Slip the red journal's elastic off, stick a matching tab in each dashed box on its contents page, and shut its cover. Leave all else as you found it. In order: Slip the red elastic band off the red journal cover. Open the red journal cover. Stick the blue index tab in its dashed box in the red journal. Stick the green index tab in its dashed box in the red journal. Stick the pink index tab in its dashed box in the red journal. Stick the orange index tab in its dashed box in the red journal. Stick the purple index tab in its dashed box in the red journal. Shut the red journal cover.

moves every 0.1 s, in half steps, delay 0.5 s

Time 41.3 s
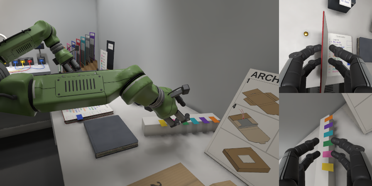C521 R542570387563553557516564425026t518479646i518521647m482521646r482479647e428527334 L429562467553585501546473416015t518515647i518485646m482485646r482515646e342535417

hold
Re499508502 Le501498503
hold
R495506509e504490506 Le500488500
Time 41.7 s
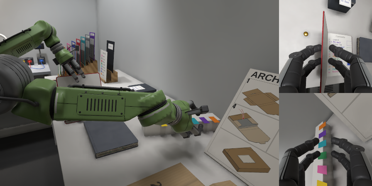C521 R549576386564546562510574434026t518479646i518521647m482521646r482479647e436527333 L429562467553585501546473416015t518515647i518485646m482485646r482515646e342535417

R492516523e510486514
R491518531500498500500e507494515 Le500494500
R492512529
R495500520
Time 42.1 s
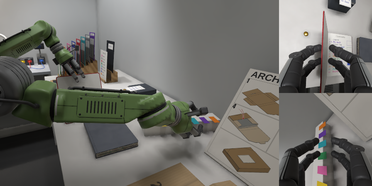C521 R549576386564546562510574434026t518479646i518521647m482521646r482479647e435529333 L429562467553585501546473416015t518515647i518485646m482485646r482515646e342535417

R495498507
hold
hold
R498498499t500504500i500494500m500495500r500505500
